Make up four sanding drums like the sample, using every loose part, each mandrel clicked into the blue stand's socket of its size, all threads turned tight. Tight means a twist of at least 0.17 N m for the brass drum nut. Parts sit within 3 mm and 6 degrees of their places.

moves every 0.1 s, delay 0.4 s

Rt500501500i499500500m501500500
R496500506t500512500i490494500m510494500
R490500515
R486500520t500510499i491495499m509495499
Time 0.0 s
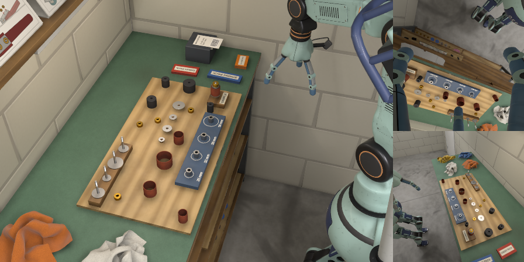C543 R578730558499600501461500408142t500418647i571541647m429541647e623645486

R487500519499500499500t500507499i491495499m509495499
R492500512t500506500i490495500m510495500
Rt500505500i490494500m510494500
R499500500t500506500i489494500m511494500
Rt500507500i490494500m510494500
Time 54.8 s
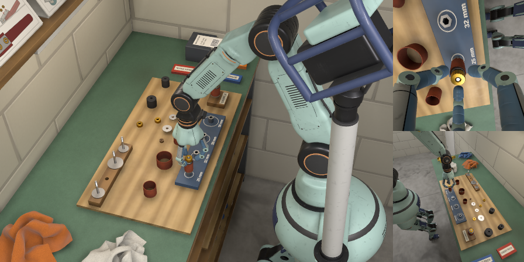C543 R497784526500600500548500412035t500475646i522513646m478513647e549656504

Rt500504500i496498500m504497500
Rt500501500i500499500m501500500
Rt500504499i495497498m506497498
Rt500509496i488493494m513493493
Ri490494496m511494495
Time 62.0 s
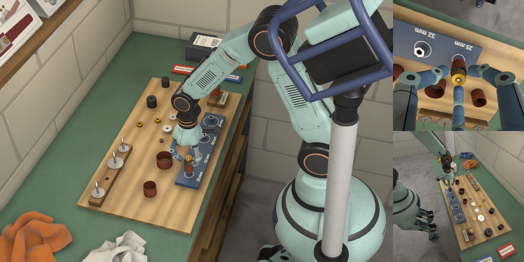C543 R497784526500600500460500408035t500475647i522512647m478513646e549656504

hold
hold
hold
Rt500506500i496498500m504498500
hold
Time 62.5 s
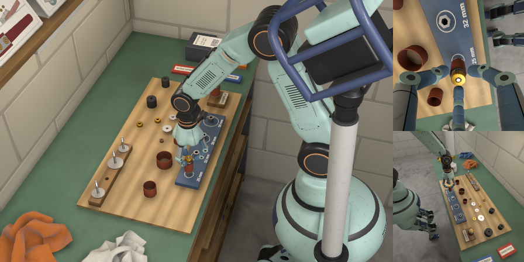C543 R497784526500600500547500412035t500475647i522512647m478513646e549656504

Rt500506500i496498500m504498500
Rt500504500i496497500m504497500
Rt500503499i497498499m503498499
Rt500507497i491495496m508495496
R500500499500512500500t500508496m509495495
R500500499500534500500t500508497i491495496m509495496
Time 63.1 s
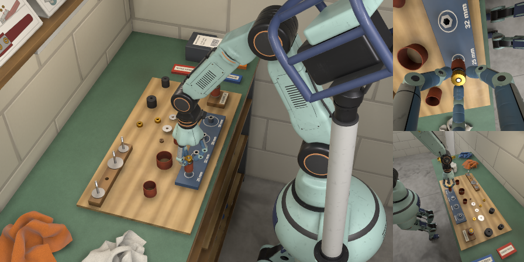C543 R497784526500600500547500412025t500480647i518511647m482511646e549656504

R500499500500550500500i492496497m507495497
R500499500501555500500t500509496i490496495m508494496
R500500500501555500500t500510496i489495495m509493495
R500500500500555500500t500509496
R500499500500554500500i490496495
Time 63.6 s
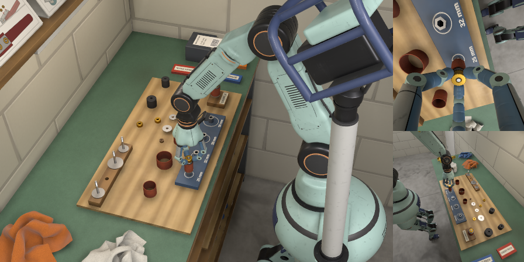C543 R497785526500600500526500403019t500483646i516508646m485510646e549656504

R500499500501555500500t500508497i491496496m508493496
R500500500501555500500t500507497m507493496
R500500500500556500500i491497496
R500500500500556500500t500507497i492497497m506494497
R500500500501556500500i493497497
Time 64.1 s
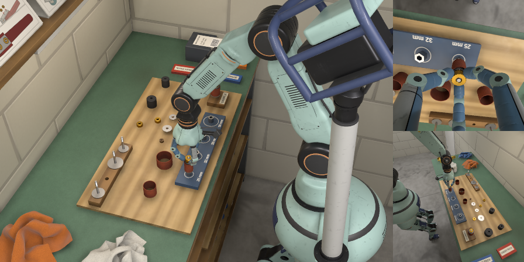C543 R497785526500600500430500428019t500483647i516508646m485510646e549656504

R500500500501555500500t500506497m505495497
R500500501500555500500
R500500501500555500500i494498497
R500500500501554500500i493498497
R500500500501554500500t500508497i491497496m506494497
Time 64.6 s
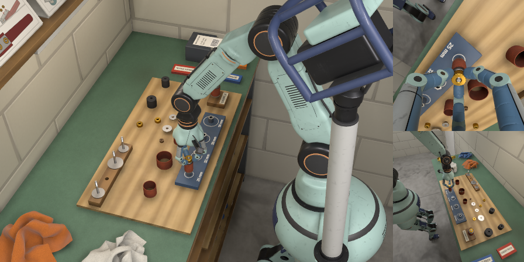C543 R497785526500600500403500524019t500483647i516509646m484509646e549656504

R500499501500556500500t500509496i490496496m508493496
R500499501500556500500i490495495
R500500500501555500500
R500500500501554500500i491496496
R501500500500554500500t500508496i492497496m507494496
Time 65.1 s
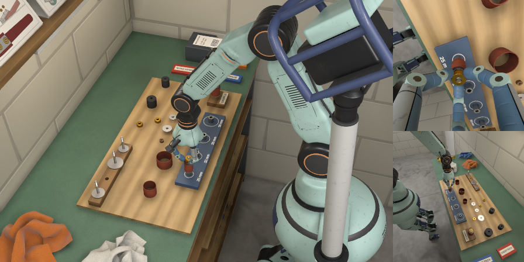C543 R497785526500600500470500596019t500483647i516509646m484509646e549656504

R501500500500555500500
R500499500501554500500
R500499500501555500500t500509496i491496496m508494495
R501500500501555500500t500510496i490495495m510493495
R501500500500543500500i489494495
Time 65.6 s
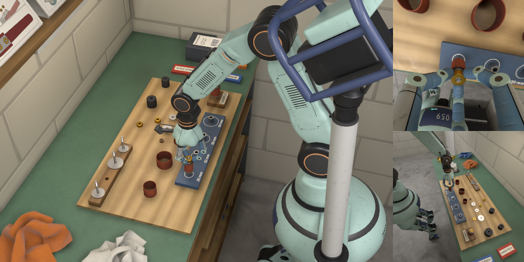C543 R497785526500600500568500573019t500483647i515508646m484509646e549656504

R500499500500520500500t500511495m510492494
R500499500500505499500t500509496i491496496m508493496
Rt500507497i493497497m506495497
Ri494497497m505495497
Rt500503499i497499499m503497499
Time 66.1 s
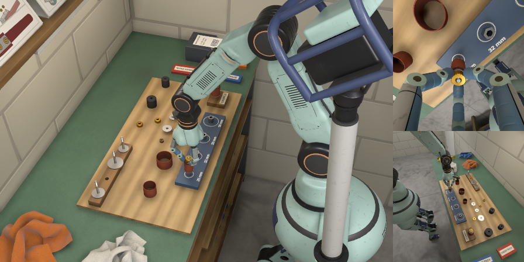C543 R497785526499600500599501486019t500483646i515508646m485509646e549656504

Rt500501500i499500500m501500500
Rt500498500i502501500m498501500
Rt500496500i503502500m497502500
Rt500493499i506503499m494503499
Ri504503500m496502500
hold
Rt500499500
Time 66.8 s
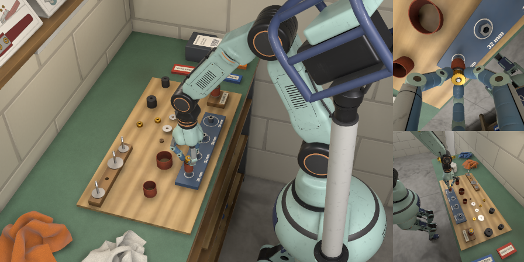C543 R497785526500600500598500482022t500481647i517509646m483510647e549656504

R500500500500488500500
R500500500500465500500
R500500500499450500500
R500500500499446500500
R500500500499445501500
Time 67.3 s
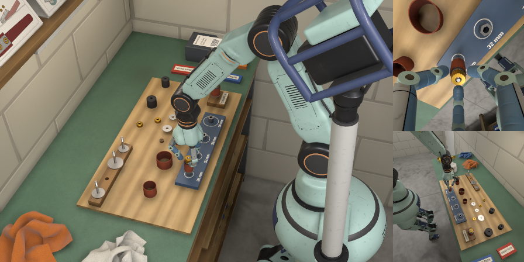C543 R497785526500600500598500482034t500474646i521512646m479512646e549656504

R500500500499445501500
R500500500500445500500
R500500500500446500500
R500500500499445500500
R500500500499444500500
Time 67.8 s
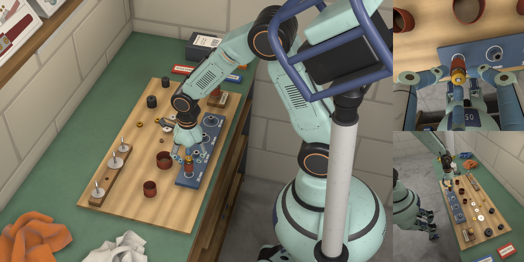C543 R497785526500600500578500562034t500474646i521512646m479512646e549656504

R500500500499446500500
R500500500500446500500
R500500500500446500500
R500500500499444500500
R500500500499446500500
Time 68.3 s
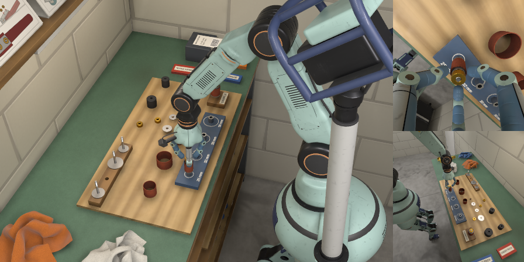C543 R497785526500600500485500599034t500474646i521512646m479512646e549656504

R500500500500446500500
R500500500500445500500
R500500500499446500500
R500500500499445500500
R500500500500446500500
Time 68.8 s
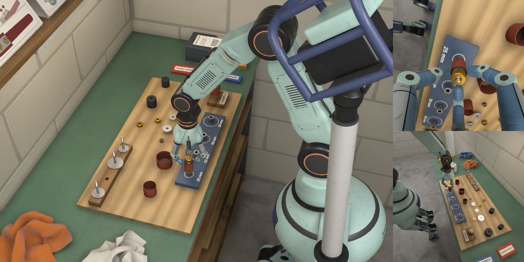C543 R497785526500600500407500538034t500474646i521512646m479512646e549656504

R500500500500445500500
R500500500500445500500
R500500500499445500500
R500500500499445500500
R500500500500445500500
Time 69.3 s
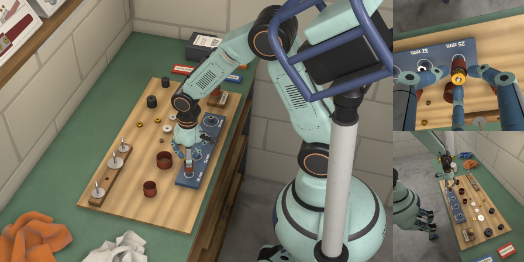C543 R497785526500600500421500439034t500474646i521512646m479512646e549656504

R500500500500445500500
R500500500500457500500
R500500500500479500500
R500500500
hold
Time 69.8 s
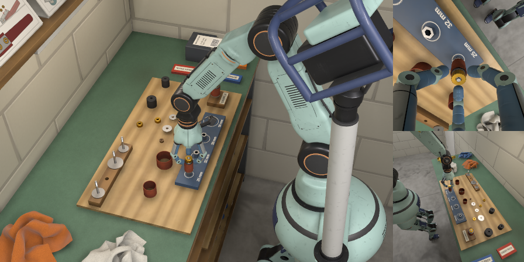C543 R497785526500600500512500401034t500474646i521512646m479512646e549656504

hold
Rt500504500i497498500m504498500
hold
Rt500504500i496498500m504498500
Rt500504500i496498500m504498500
Rt500504500
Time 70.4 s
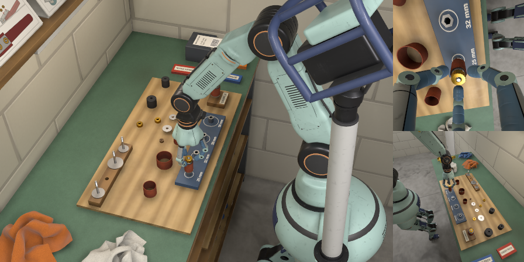C543 R497785526500600500549500413034t500475646i521512646m479512646e549656504

Rt500503499i496498498m505497498
Rt500507497i490494495m510494495
Rt500511495i485491492m516491491
R500500500500512500500t500511495
R500500500500534500500i486492492
R500500501500549500500t500508496i489495494m511492493
R500500501500554500500i488495494m512492493
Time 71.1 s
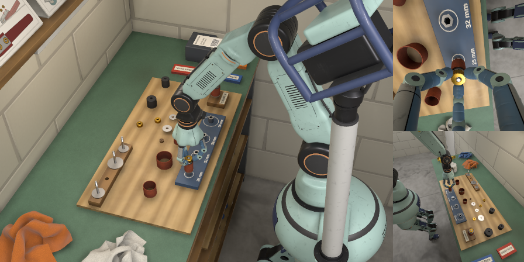C543 R497785526500600500549500413020t500482646i516509646m485509646e549656504

R500500500501556500500t500510495i486493493m514491492
R500500500501554500500t500511495i484492492m515489491
R500500500500555500500t500512494i483492491m516489490
R500500500500556500500
R500500500501554500500i484492491
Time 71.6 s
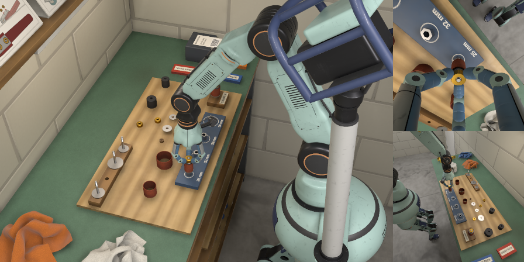C543 R497785526500600500486500401019t500483645i515508645m486509646e549656504

R500500500501555500500
R500500500500555500500
R500500500500555500500
R500500500500554500500
R500500500500555500500
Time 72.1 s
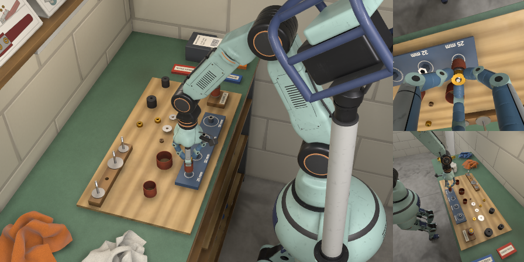C543 R497785526500600500408500462018t500483645i515508645m486509646e549656504

R500500500500554500500
R500500500501555500500
R500500500501555500500
R500499500500555500500
R500499500500555500500
